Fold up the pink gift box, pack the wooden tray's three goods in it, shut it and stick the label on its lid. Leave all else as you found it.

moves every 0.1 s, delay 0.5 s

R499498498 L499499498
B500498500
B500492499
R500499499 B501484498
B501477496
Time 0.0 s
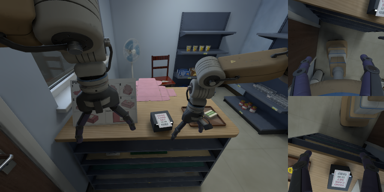C533 R549607336500600500404500471126t500426646i500574647e592517310 L472566305500600500596500529126t500575646i500426647e437492259 E483532

B501470495
B502462494
B502454494
B502450493
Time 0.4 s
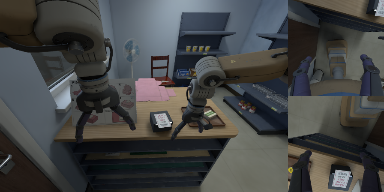C533 R549606336500600500404500471126t500426646i500574647e592517310 L473566305500600500596500529126t500575646i500426647e438492259 E483532

B503444492
B503440491
B503436490
B502433490
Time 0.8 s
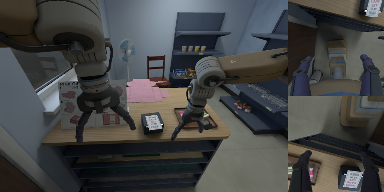C533 R549607336500600500404500471126t500426646i500574647e590517310 L473566305500600500596500529126t500575646i500426647e436492258 E483532

B502431490
R500498498 B503430490
B503432490
B503431490
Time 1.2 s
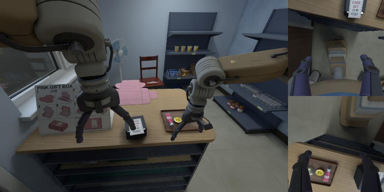C533 R549607336500600500404500471126t500426646i500574647e589517309 L473566305500600500596500529126t500575646i500426647e435492258 E483532

B503435490
B503436490
B502441491
B502445492
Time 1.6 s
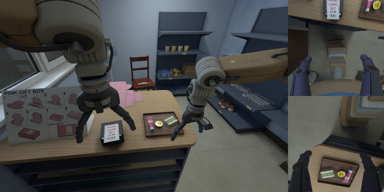C533 R549607336500600500404500471126t500426646i500574647e588517309 L472566305500600500596500529126t500575646i500426647e434492257 E483532

B502449493
B502456494
B502463494
B501470495
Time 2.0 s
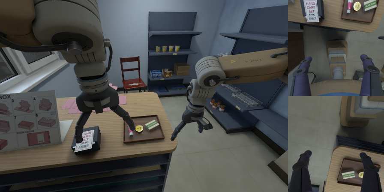C533 R548607335500600500404500471126t500426646i500574647e588517309 L472566305500600500596500529126t500575646i500426647e434492257 E483532

B501478497
B501485498
B501493499
B500496501
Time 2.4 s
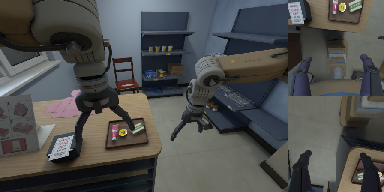C533 R548607335500600500404500471126t500426646i500574647e589517309 L472566305500600500596500529126t500575646i500426647e434492258 E483532

B500495504
B500491507
B500487511
B500483514
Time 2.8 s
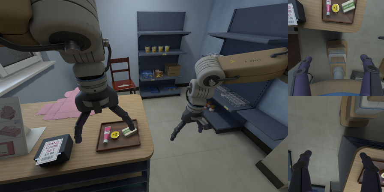C533 R548607335500600500404500471126t500426646i500574647e590517310 L472566305500600500596500529126t500575646i500426647e436492259 E483532

B501479517
B501474521
B501470523
B502466526
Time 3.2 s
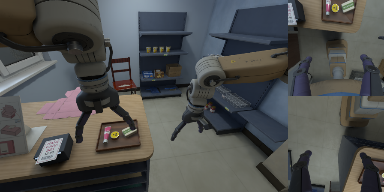C533 R549607336500600500404500471126t500426646i500574647e592517310 L473566305500600500596500529126t500575646i500426647e438492259 E483532

B502463529
B502459533
B502456535
B502453537
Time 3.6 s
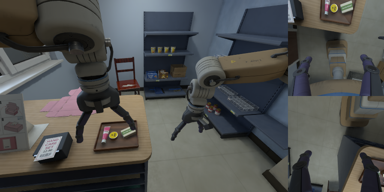C533 R549607336500600500404500471126t500426646i500574647e592517309 L473566305500600500596500529126t500575646i500426647e437492259 E483532

B503449540
B503445543
B503443544
B503442546
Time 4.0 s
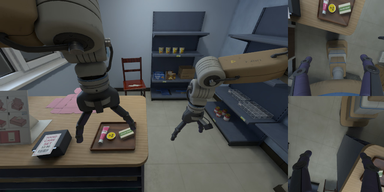C533 R549607336500600500404500471126t500426646i500574647e591517308 L472566305500600500596500529126t500575646i500426647e436492259 E483532

B504439548
B504437549
B504435551
B504434552
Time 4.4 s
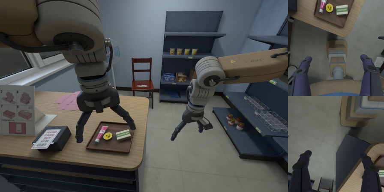C533 R549607336500600500404500471126t500426646i500574647e591517308 L472566305500600500596500529126t500575646i500426647e436492259 E483532

B505431554
B505430554
B505430555
B505430555
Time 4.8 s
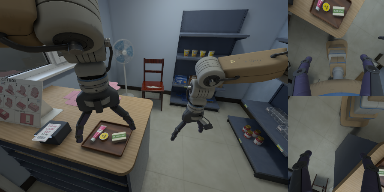C533 R549607336500600500404500471126t500426646i500574647e590517308 L472566305500600500596500529126t500575646i500426647e435492259 E483532

B505429556
B505429556
B505429556
B505428557
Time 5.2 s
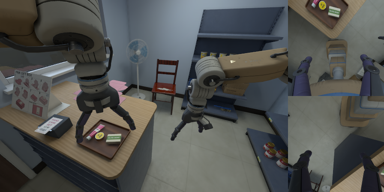C533 R549607336500600500404500471126t500426646i500574647e590517307 L472566305500600500596500529126t500575646i500426647e435492259 E483532

B505429556
B505428556
B504430555
B504433553
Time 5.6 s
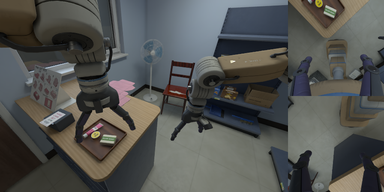C533 R549607336500600500404500471126t500426646i500574647e590517307 L472566305500600500596500529126t500575646i500426647e434492259 E483532

B504434551
B504436550
B504437549
B504440548
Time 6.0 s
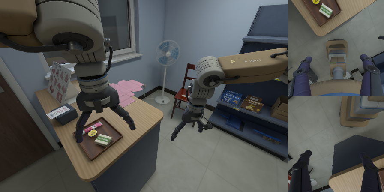C533 R549607336500600500404500471126t500426646i500574647e590517307 L472566305500600500596500529126t500575646i500426647e435492259 E483532

B504443545
B503445543
B503447541
B503450540
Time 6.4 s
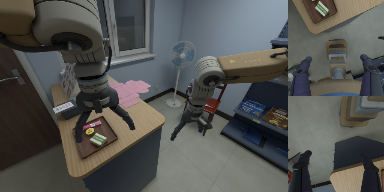C533 R548607336500600500404500471126t500426646i500574647e590517307 L472566305500600500596500529126t500575646i500426647e435492259 E483532

B503452538
B502456534
B502460531
B501465528
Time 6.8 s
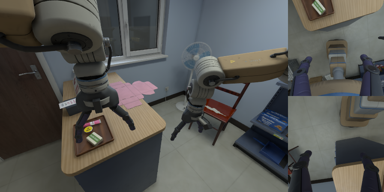C533 R548607336500600500404500471126t500426646i500574647e590517308 L472566305500600500596500529126t500575646i500426647e435492259 E483532

B501468525
B501472522
B501475520
R500499499 B501480516
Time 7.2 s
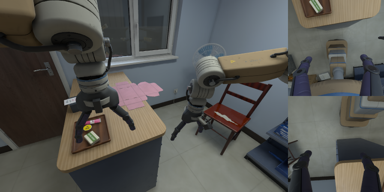C533 R548607336500600500404500471126t500426646i500574647e590517308 L472566305500600500596500529126t500575646i500426647e435492259 E483532

B501483513
B500488509
B500492506
hold
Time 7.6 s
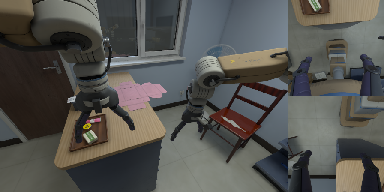C533 R548607335500600500404500471126t500426646i500574647e591517309 L472566305500600500596500529126t500575646i500426647e436492259 E483532

B500498502
B500495504
B499491508
B499487511
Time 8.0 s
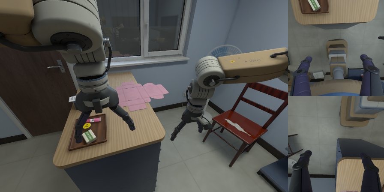C533 R548607335500600500404500471126t500426646i500574647e591517309 L472566305500600500596500529126t500575646i500426647e436492259 E483532

B499482515
B499478519
B498475522
B498470525
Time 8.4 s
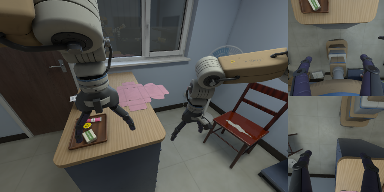C533 R549607336500600500404500471126t500426646i500574647e592517310 L472566305500600500596500529126t500575646i500426647e438492259 E483532

B498466529
B498462532
B498460534
B498455538
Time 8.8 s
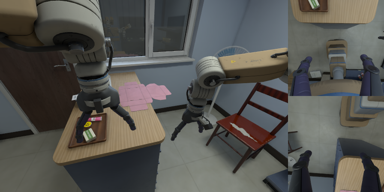C533 R549607336500600500404500471126t500426646i500574647e591517309 L473566305500600500596500529126t500575646i500426647e437492259 E483532

B497452541
B497450542
B498447544
B498444547
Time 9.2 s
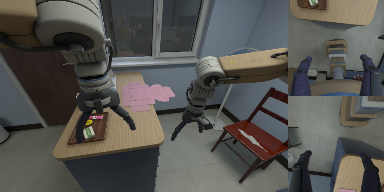C533 R549607336500600500404500471126t500426646i500574647e591517309 L473566305500600500596500529126t500575646i500426647e436492259 E483532

B498442550
B497440551
B497436553
B498436554
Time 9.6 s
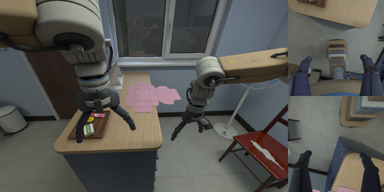C533 R549607336500600500404500471126t500426646i500574647e591517308 L472566305500600500596500529126t500575646i500426647e436492260 E483532

B498434556
B498434555
B498432557
B498433557
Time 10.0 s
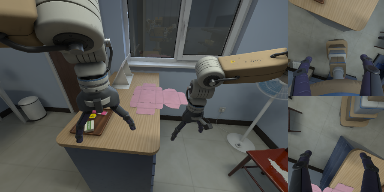C533 R549607336500600500404500471126t500426646i500574647e590517308 L472566305500600500596500529126t500575646i500426647e435492260 E483532

B498432558
B498433557
B498432558
B497432557
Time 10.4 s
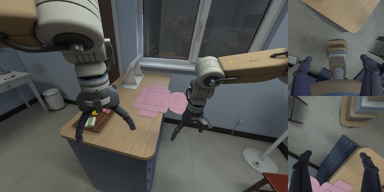C533 R549607336500600500404500471126t500426646i500574647e590517308 L472566305500600500596500529126t500575646i500426647e435492260 E483532

B497434555
B498434556
B498436555
B498437553
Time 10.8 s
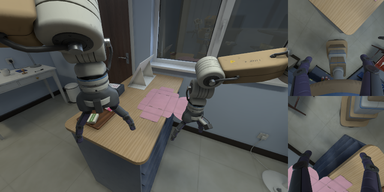C533 R549607336500600500404500471126t500426646i500574647e590517308 L472566305500600500596500529126t500575646i500426647e435492260 E483532

B498439551
B498440550
B497444548
B497446546
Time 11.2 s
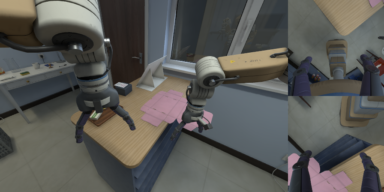C533 R548607336500600500404500471126t500426646i500574647e590517308 L472566305500600500596500529126t500575646i500426647e435492260 E483532

B498447545
B498451541
B498454539
B498457536
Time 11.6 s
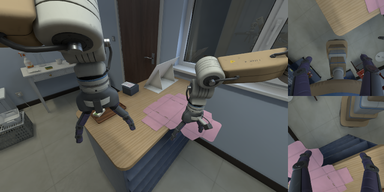C533 R548607336500600500404500471126t500426646i500574647e590517308 L472566305500600500596500529126t500575646i500426647e435492260 E483532

B498460533
B498464530
B498469527
B498472524
